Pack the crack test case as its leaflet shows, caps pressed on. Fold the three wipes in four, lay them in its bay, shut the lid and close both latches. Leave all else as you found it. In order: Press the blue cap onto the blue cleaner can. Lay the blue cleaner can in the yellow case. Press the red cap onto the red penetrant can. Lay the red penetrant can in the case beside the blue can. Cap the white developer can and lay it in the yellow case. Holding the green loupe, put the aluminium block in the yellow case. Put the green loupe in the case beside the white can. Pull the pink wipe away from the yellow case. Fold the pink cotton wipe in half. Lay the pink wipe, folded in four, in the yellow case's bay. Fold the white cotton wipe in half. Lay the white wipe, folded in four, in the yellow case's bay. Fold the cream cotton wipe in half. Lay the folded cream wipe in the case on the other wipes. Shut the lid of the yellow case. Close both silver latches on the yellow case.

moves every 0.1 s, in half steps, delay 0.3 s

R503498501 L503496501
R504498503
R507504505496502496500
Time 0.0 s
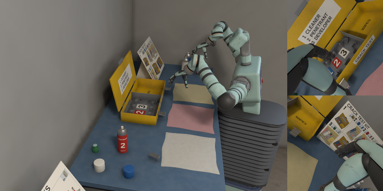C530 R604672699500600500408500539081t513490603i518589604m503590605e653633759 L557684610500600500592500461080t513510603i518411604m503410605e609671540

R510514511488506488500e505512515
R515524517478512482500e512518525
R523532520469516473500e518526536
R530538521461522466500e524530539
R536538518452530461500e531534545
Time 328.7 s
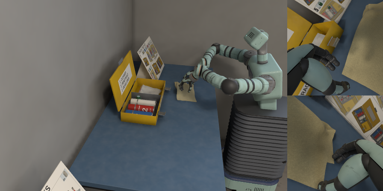C530 R595735722500600500409500542053t513507604i518572605m504572605e654682777 L577717655500600500582500442036t513485604i518437605m503436605e622665571

R508496498500512500500t500510500i500489500m500488500
R508498498500512500500t500509500i500496500m500494500
R509498500500512500500t500503500i500496500m500494500
R508496498500510500500t500504500i500496500
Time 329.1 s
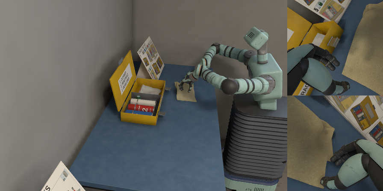C530 R596735722500600500412500548028t513519605i518559605m504560606e653681776 L577717655500600500582500442036t513485604i518437605m503436605e622665571

R508496498500510500500t500502499i500498500m500498499
R510498497500512500500t501513496i499492498m500495498
R510498497500512500500t500503499i500499499m500498499
R508498498500510500500t501510497i500493498m500496499
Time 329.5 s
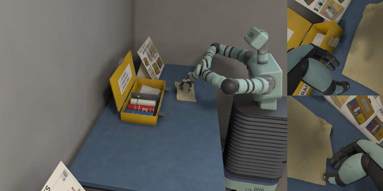C530 R597735722500600500417500555016t513524605i518553605m504553606e652680774 L577717655500600500582500442036t513485604i518437605m503436605e622665571

R507498496500510500500t499495502i500503501m500502501
R507498496500512500500t500501500i500499500m500499500
R508500498500512500500t499494502i500504502m500503501
R506500499500508500500
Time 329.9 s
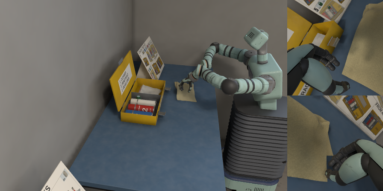C530 R599735721500600500422500562004t514533602i518548604m504549604e651679773 L577717655500600500582500442036t513485604i518437605m503436605e622665571

R505498497500506500500i500502501
R504500498t499496501
Rt500496501
Rt500496501
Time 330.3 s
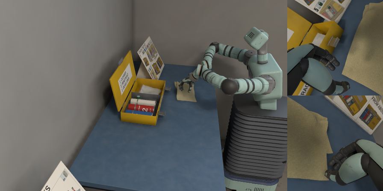C530 R600735721500600500427500568010t513529604i518551605m504552605e650678771 L577717655500600500582500442036t513485604i518437605m503436605e622665571

hold
Rt500496501
hold
R503498501t500495501
R503496501
Rt500496501
R504492500
R504486498t500495501i500503500m500503500
R500484500502496499500t500492500i500509500m500509500
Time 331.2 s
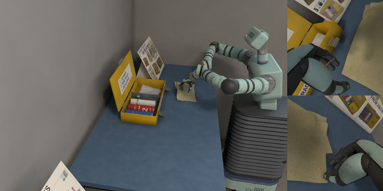C530 R600735721500600500427500569014t513525605i518552605m504552605e650678771 L577717655500600500582500442036t513485604i518437605m503436605e622666571

R498488501505492497500t500489499i500514500m500514500
R497492499507490496500t500487499i500516500m500515500
R497496499507488496500m500511500
R496496500507486496500
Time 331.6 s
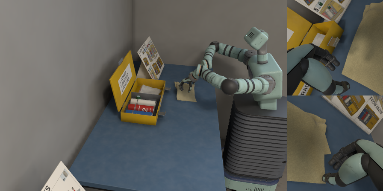C530 R600733721501600501426500567025t512519605i518557605m504557605e650676771 L577717655500600500582500442036t513485604i518437605m503436605e622665571

R496496500507486496500
R496496500507488496500
R496496500505488497500
R497496499505488497500
